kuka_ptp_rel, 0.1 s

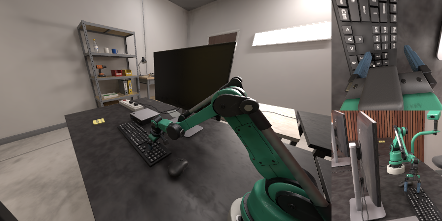R joints -3 44 134 -15 70 -2, 445 -24 48, 36 -23 -90, 7 -96 28, 76. Camera 66 275 424, 66 -65 -38, -70 -72 0

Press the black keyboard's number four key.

PTP_REL {A1 -0.41, A2 -1.32, A3 -1.55, A4 -0.14, A5 0.11, A6 0.42}
GRIP(76.0)
